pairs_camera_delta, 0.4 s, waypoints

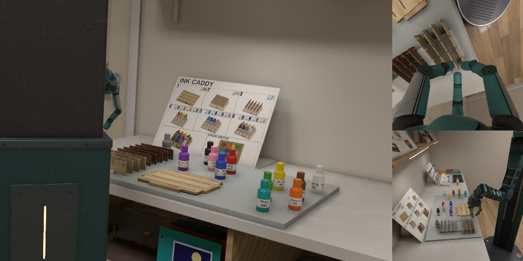R -276 -18 1472, -7 98 18, -100 -7 -2, 17, tips 0 -17 152, 14 8 152, -14 8 152. Base. Camera 405, 7 -98 -17

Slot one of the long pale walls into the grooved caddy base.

rotation rx=+0.1 ry=-0.5 rz=-0.1 grip=+1 thumb thumb_x=+0 thumb_y=+0 thumb_z=+0 index index_x=+0 index_y=+1 index_z=+0 middle middle_x=+0 middle_y=+1 middle_z=+0 | base forward=+23 left=-1 turn_left=-2.9
